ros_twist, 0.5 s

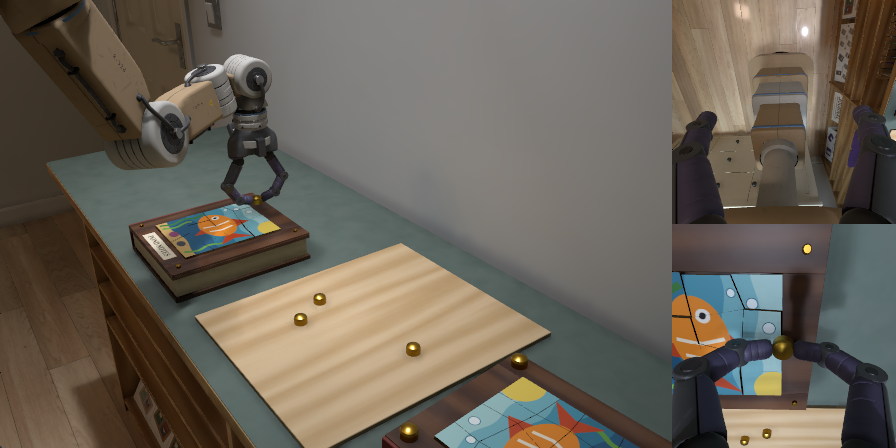R 215 -635 72, -1 1 -100, -2 -100 -1, 15, tips 0 -17 130, 0 15 130. L 283 -31 330, 0 0 -100, 0 -100 0, 126, tips 0 75 146, 0 -74 147. Base. Camera -774 -176 551, 76 -48 -44, -55 -84 -3

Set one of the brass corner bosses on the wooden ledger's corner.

right_twist: {linear: {x: 0.132, y: -0.028, z: 0.001}, angular: {x: 0.00, y: 0.00, z: 0.00}}
right_gripper: {position: 0.000}
right_thumb: {thumb_x: 0.000, thumb_y: 0.000, thumb_z: 0.000}
right_index: {index_x: 0.000, index_y: 0.000, index_z: 0.000}
left_twist: {linear: {x: 0.000, y: 0.000, z: 0.000}, angular: {x: 0.00, y: 0.00, z: 0.00}}
left_gripper: {position: 0.126}
left_thumb: {thumb_x: 0.000, thumb_y: 0.000, thumb_z: 0.000}
left_index: {index_x: 0.000, index_y: 0.000, index_z: 0.000}
cmd_vel: {linear: {x: 0.000, y: 0.000}, angular: {z: 0.000}}
